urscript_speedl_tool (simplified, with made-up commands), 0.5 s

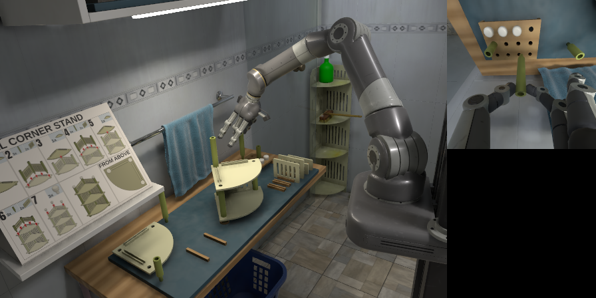R 22 595 1469, -31 90 29, -68 0 -73, 17, tips 0 -23 175, 30 102 174, 0 18 177, -30 100 174. Base. Camera 802, -4 42 91, 100 9 0

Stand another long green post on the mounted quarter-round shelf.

speedl(in_tool([0.079, 0.112, -0.170, 0.07, 0.00, 0.14]), a=5)
rq_move(252)
set_thumb([0.000, -0.002, 0.002])
set_index([0.000, 0.000, 0.000])
set_middle([0.000, 0.000, 0.000])
set_ring([0.000, -0.011, 0.005])
set_base([0.000, 0.000, 0.000])
